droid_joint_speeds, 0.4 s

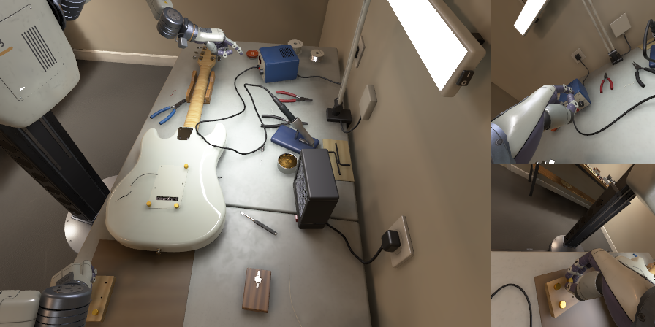R joints 88 64 -117 90 119 -85 -133, 397 -377 36, 1 0 -100, -87 49 0, 3, tips 16 37 125, 24 55 125, 6 55 126, -10 41 58, -22 41 53. L joints 44 98 -76 135 4 -63 106, 429 464 138, 32 20 -93, -79 -48 -37, 0, tips 33 -78 94, 29 -110 121, 5 -40 64, -10 -37 59, -22 -37 54. Torso joints 641. Base. Camera 791 -405 716, -19 58 -79, 95 31 0

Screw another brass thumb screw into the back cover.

[0.36, 0.01, -0.02, 0.24, -0.01, -0.35, -0.01, 1.00, -0.002, -0.002, 0.001, 0.000, 0.000, 0.000, 0.000, 0.000, 0.000, -0.001, 0.003, -0.002, -0.001, 0.004, -0.006, 0.01, 0.01, 0.02, 0.01, 0.03, 0.00, -0.02, 1.00, 0.000, 0.000, 0.000, 0.000, 0.000, 0.000, 0.000, 0.000, 0.000, 0.000, 0.000, 0.000, 0.000, 0.000, 0.000, -0.009, 0.000, 0.000, 0.000]
